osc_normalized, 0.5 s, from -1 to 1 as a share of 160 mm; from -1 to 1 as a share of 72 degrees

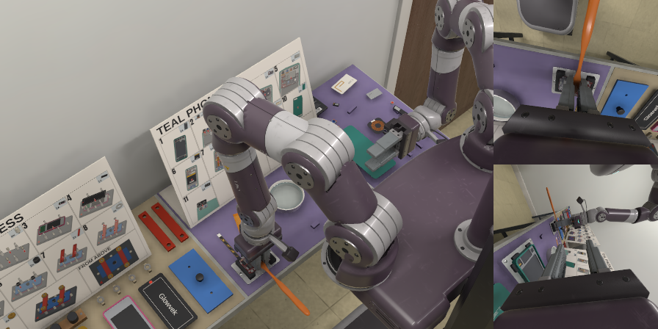R 272 -93 134, 0 100 -1, 1 1 100, 40. L 283 241 37, 1 0 -100, 0 100 0, 12. Base. Camera -296 679 1401, 48 -35 -81, -63 -77 -4

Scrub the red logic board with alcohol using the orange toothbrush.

[0.000, 0.000, 0.000, 0.000, 0.000, 0.000, 0.15, 0.081, 0.036, 0.000, 0.000, 0.000, 0.000, 1.00, 0.000, 0.000, 0.000]
